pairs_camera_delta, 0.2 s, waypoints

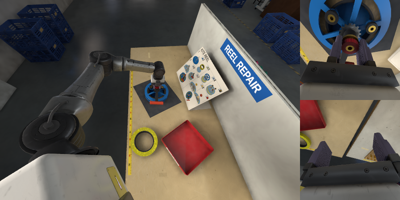R 398 353 237, 0 49 87, 61 69 -39, 94. L 55 -109 783, 0 50 87, 100 -2 1, 34. Head 52 60. Camera 742, 0 -49 -87

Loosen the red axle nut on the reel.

R: position x=+0 y=+0 z=+0 | L: rotation rx=+0.0 ry=-15.1 rz=-26.5 grip=-33 | head pan=-0.2 tilt=+0.0
